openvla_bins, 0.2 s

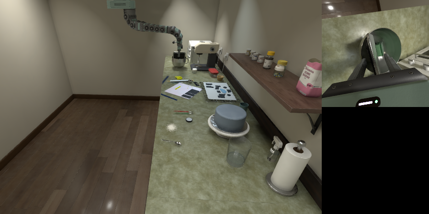R 246 -719 2463, 4 59 80, 8 -80 59, 60. Base. Camera 1727, 0 -87 -50

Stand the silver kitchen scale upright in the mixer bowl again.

128 129 130 128 128 128 138 128 128 128
